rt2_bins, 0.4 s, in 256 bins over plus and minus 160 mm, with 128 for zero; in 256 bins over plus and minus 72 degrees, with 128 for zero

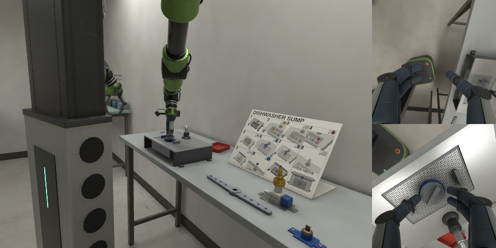R 511 192 111, 8 10 -99, 68 72 13, 51, tips 0 -35 145, 12 33 147, -12 33 146. L 323 420 222, 0 0 -100, 96 -28 0, 46, tips 0 32 145, 12 -31 147, -12 -31 146. Base. Camera -403 -624 413, 77 60 -19, 62 -78 4

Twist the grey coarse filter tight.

0 128 128 128 125 129 214 152 128 128 128 128 128 128 128 128 128 128 128 128 128 128 128 162 128 128 128 128 128 128 128 128 128 128 128 128
